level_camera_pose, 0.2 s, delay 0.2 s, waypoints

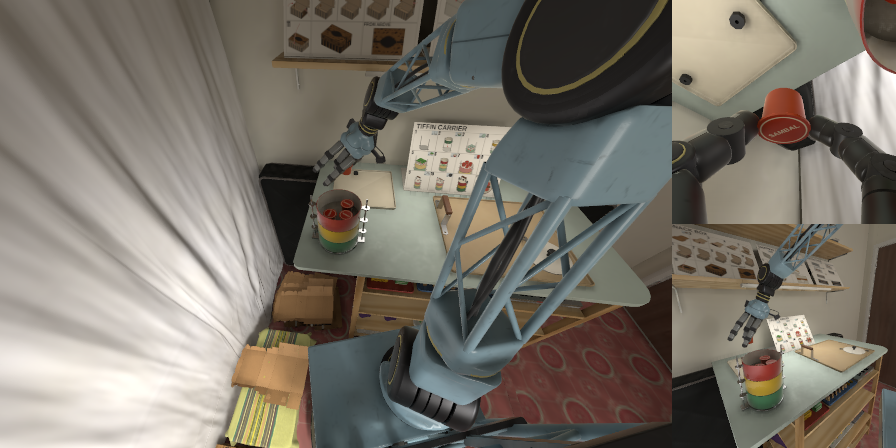R 40 456 700, -29 90 34, -76 0 -65, 39, tips 0 -33 175, 30 119 161, 0 30 178, -30 118 161. Base. Camera 697, 0 74 67, 100 0 0
R510614425471590534424500435039t500500500i500500500m500500500r500500500 B500500500

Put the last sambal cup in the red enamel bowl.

R501613402471590531424498435025t500508498m500490498 B500500499
